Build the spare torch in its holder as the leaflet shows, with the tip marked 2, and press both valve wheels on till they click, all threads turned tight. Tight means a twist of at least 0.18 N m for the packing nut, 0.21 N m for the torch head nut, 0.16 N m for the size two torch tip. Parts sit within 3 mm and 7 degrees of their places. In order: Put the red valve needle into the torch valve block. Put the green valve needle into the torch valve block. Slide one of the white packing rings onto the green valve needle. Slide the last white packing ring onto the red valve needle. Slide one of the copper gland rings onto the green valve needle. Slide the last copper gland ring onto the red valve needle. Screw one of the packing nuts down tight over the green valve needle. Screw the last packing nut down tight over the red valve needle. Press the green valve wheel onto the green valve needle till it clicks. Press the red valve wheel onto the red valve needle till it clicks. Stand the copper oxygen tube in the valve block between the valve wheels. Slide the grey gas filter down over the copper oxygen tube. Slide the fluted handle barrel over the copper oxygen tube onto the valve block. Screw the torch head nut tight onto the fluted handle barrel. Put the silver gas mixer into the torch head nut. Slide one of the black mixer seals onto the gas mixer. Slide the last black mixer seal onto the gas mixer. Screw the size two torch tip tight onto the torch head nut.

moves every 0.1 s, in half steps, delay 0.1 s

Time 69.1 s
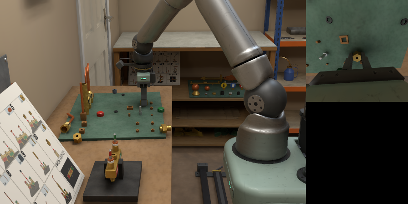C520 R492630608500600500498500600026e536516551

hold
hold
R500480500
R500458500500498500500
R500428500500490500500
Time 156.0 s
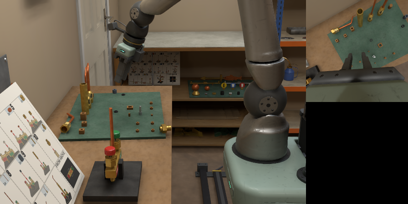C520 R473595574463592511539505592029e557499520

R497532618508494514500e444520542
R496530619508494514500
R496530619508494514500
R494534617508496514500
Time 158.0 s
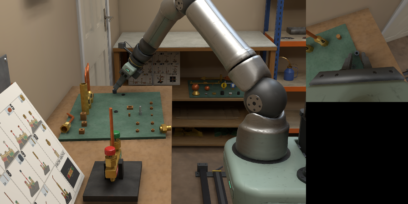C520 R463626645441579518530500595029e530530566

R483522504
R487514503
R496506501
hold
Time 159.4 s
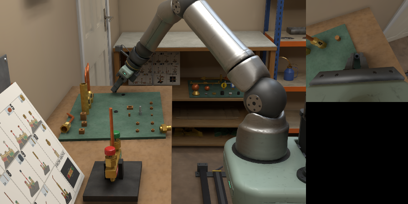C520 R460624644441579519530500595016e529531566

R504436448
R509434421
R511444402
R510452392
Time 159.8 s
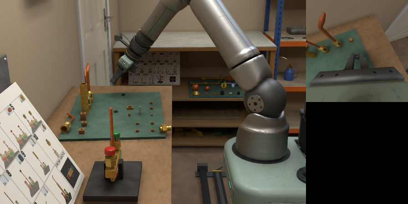C520 R462612629441579519530500595016e535517552

R511458389
R509462387
R509464387
R511466386
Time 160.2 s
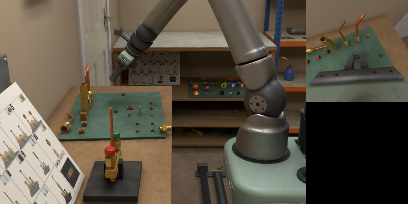C520 R464602601441579519530500595016e546506535

R511466386
R511466386
R509466387
R509466387
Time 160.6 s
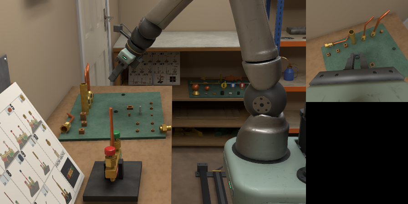C520 R466595575441579519530500595016e559499521

R509466387
R511466386
R511466386
R511466386
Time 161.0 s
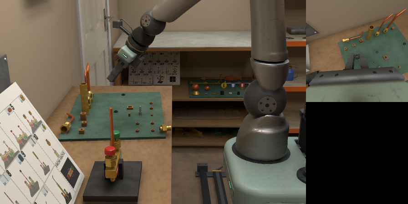C520 R468588553441579519530500595016e575497514

R509466387
R509466387
R509466387
R511468386
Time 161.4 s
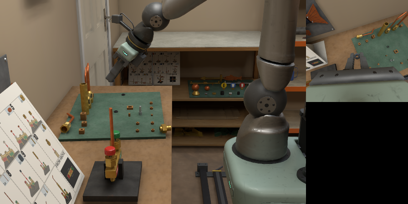C520 R469580528441579519530500595016e586497509

R511468386
R510468384
R510470384
R510472384
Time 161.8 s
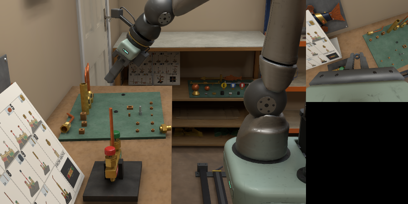C520 R472572499441579519530500595016e590498505

R510478384
R509492387500500500500
R509506396
R506528431
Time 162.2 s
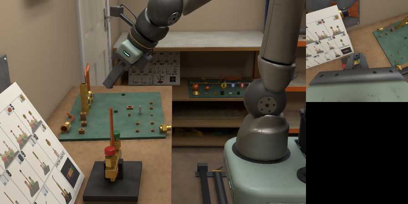C520 R473571477441579519531499595016e585497504

R504544466
R503536488
R499516496
hold
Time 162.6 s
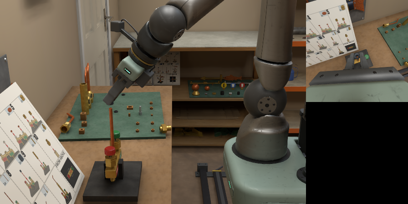C520 R474578473441579519531500595016e580497505

hold
hold
hold
R500504500
R502510499
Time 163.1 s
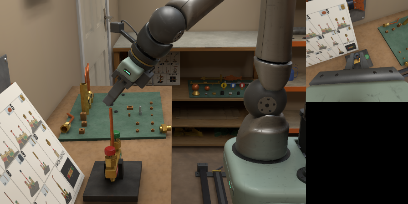C520 R473578473441579519530500595016e579497505

R500512500
R500510500
R500510500
R500508500
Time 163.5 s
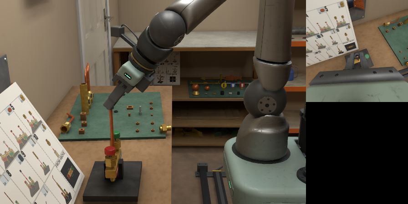C520 R474580473441579519530500595016e578497505

R500506500
hold
hold
R501518502
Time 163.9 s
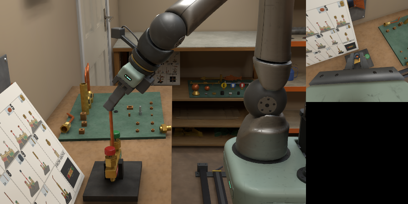C520 R474581472441578519530500595016e578497505

R500532503
R500550503
R500566500499500498500
R500574500
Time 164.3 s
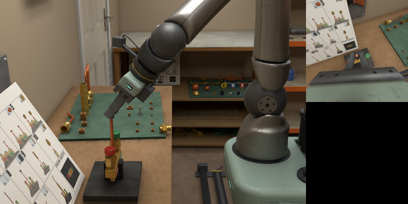C520 R474591473440578519530500595016e572497505

R498576501
R500576500
R501576502
R501568502
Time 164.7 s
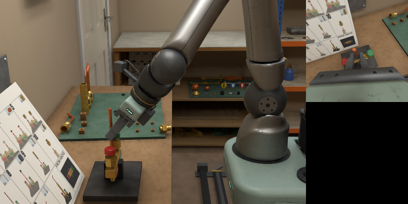C520 R474605473440578519530500595016e560499507

R501558502
R500540500
R500522500
hold
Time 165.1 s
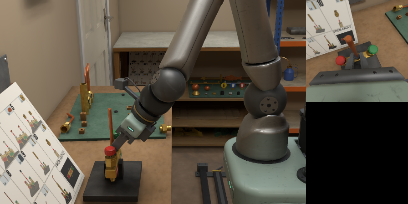C520 R474611473440578519530500595016e553500507

hold
R500506500
R500504500500500500500
R500502500
R500502500500500500510
R500502500499500498508
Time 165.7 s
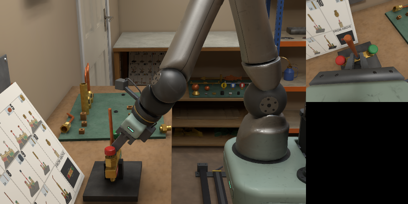C520 R474611472440578519530500595016e553500507

hold
R498498501500500500500
hold
R500500500
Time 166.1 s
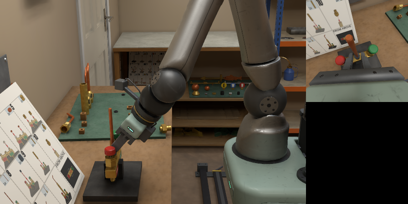C520 R474611473440578519530501595024e553500507

hold
hold
R512484496
R525468493
R535452492
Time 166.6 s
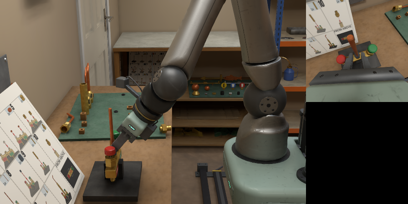C520 R476607472440578519530501595024e558499506

R537446501
R523444538499500496500
R502452576498500491500
R478466600496500488500
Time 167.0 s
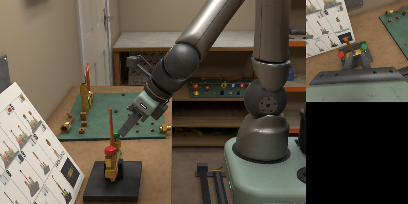C520 R481596480443580518530501595024e580497505

R464480606496500485513
R457488606496500483500
R456490608496500483500
R456492608496500483500
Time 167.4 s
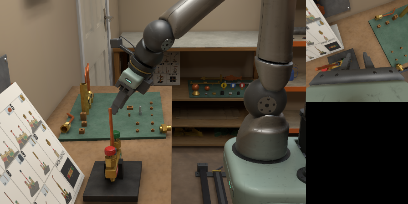C520 R473592503453587514531501595037e578497508

R456492608497498480500
R456492608495498478500
R457494606494500479500
R456494605495500481500
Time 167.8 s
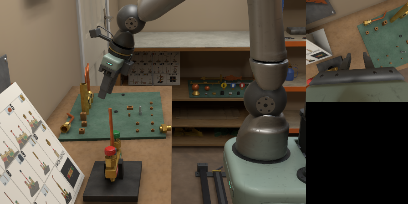C520 R463590527467594510531501595037e565498513

R456492605497500480500
R456492608495500478500
R454492606495500481500
R456494608496500483500
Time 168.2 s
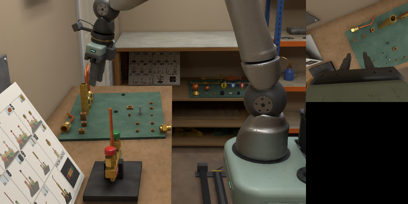C520 R453588554484599505530500595037e547503523

R456494605496500483500
R454498606495500484500
R456504608496500485500
R461518601498500488500
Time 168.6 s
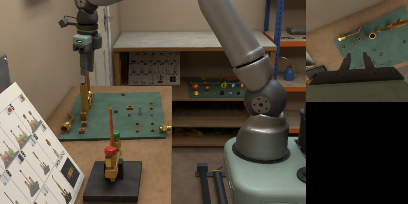C520 R444588575495600501530500595037e528515537

R465534587498500491500
R477548557
R489554524
R498534504
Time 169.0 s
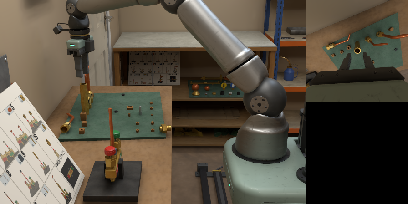C520 R440599588500600500530500595037e519526546

R498516501500500500500
hold
hold
hold
R500518500
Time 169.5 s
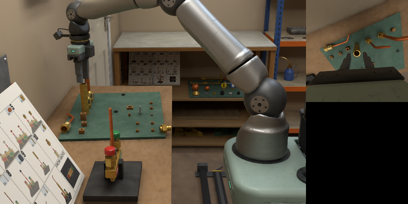C520 R439600588500600500530500595037e518526546

R498536501
R498546501
R500544500
R502530499
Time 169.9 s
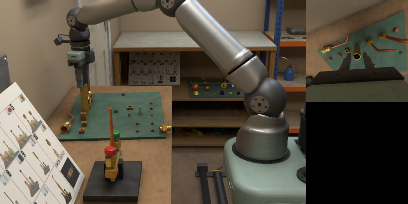C520 R439607589500600500530500595037e517528547

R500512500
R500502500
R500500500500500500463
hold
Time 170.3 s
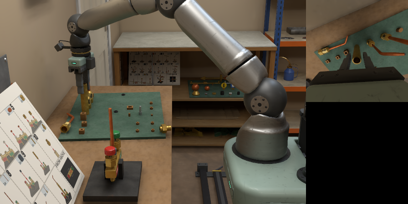C520 R439610588500600500530500595037e517528547

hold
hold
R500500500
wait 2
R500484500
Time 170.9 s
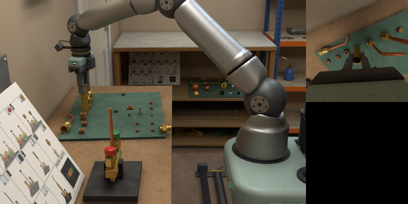C520 R439610588500600500530500595024e517528547

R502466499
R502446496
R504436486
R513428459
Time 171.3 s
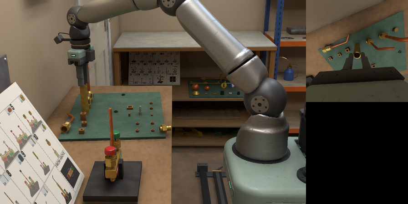C520 R440600587499600500530500595016e519525545

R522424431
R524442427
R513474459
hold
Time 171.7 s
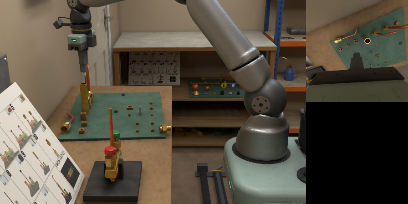C520 R444588574499600500530500595000e526517537

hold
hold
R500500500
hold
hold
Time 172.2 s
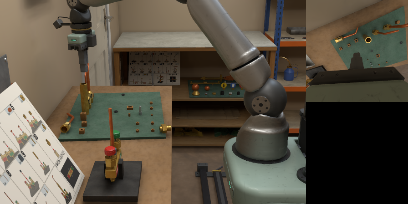C520 R444588574500600500530500595000e525517537

R498492507
R495482517500500500537
R489500540
R479536566
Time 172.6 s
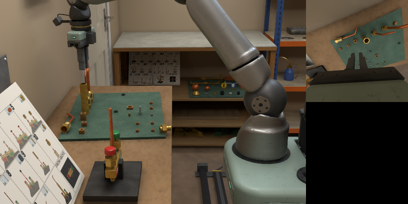C520 R442587581500600500530500595037e524519540

R479562563
R487564538
R494546515
R499524506
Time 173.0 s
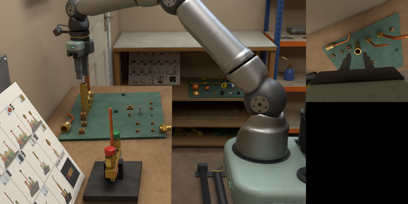C520 R439599588500600500530500595037e518527546

R501508502
hold
hold
R500516500
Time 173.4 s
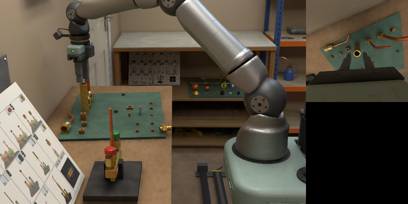C520 R439600589500600500530500595037e518527546

R500536500
R500548500
R500546500
R500528500
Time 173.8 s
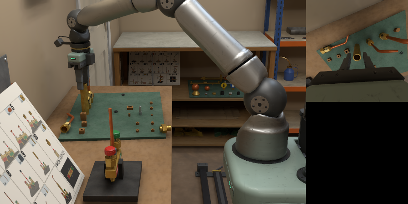C520 R439609589500600500530500595037e517528547

R500512500
hold
hold
R500500500502500499463
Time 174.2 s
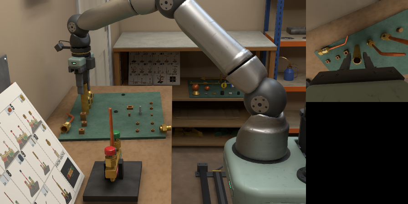C520 R439610589500600500530500595035e516529547

hold
R500500500500500500500
hold
hold
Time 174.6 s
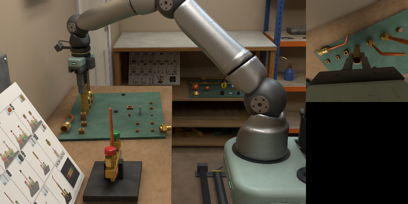C520 R439610589500600500530500595024e516529547

hold
R500484500
R502466499
R502446496
R504432486
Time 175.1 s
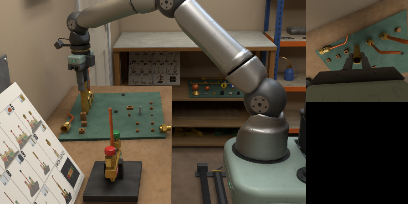C520 R440605588500600500530500595024e518527546

R513424459
R522424431
R528432411
R532442402
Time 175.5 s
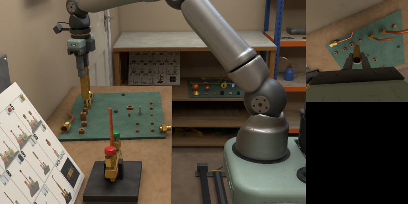C520 R443589577500600501530499595024e525517537

R532448400
R533452397
R534454396
R534454396
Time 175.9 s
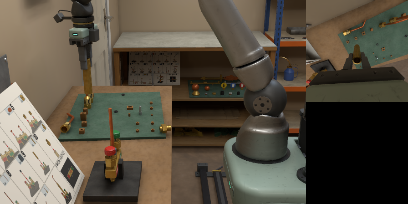C520 R450578555500600501530499595024e537507525

R533456397
R531456395
R533456394
R534456396
